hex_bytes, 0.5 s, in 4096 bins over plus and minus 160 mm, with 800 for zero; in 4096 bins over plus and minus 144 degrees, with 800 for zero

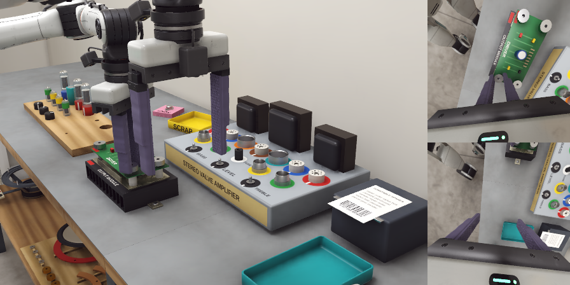R -49 271 649, 0 100 0, 83 0 56, 108. L -170 379 869, 0 100 0, 45 0 89, 25. Camera 1288, -1 36 93, 100 3 0

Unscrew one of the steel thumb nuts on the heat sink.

80080080080080080028E8008097FC801802476FFA
